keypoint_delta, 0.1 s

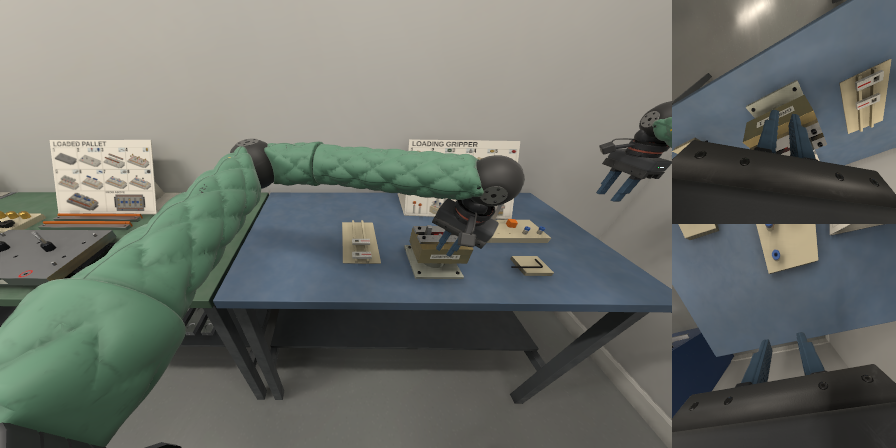R 831 328 607, 0 100 0, 1 0 100, 36. L 271 374 417, -3 97 24, -76 -17 63, 16. Base. Camera 513, 0 58 81, 100 1 0

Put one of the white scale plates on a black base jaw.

R500500500501501500501500500 L455498517497505483503501491 B500500500
